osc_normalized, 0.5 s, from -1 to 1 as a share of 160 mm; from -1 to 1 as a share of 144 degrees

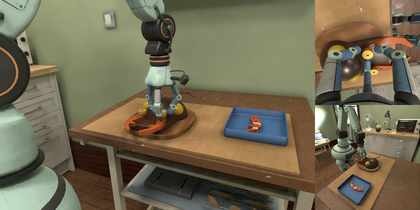R 374 -94 78, 0 0 -100, -75 66 0, 38, tips 0 -27 146, 24 14 147, -23 13 146. Base. Camera -186 -430 331, 80 50 -33, 52 -85 -5

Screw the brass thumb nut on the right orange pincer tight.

[0.000, 0.000, 0.000, 0.000, 0.000, -0.008, 0.69, 0.000, 0.063, 0.000, -0.047, -0.030, 0.001, 0.033, -0.021, 0.000, 0.000, 0.000, 0.000]
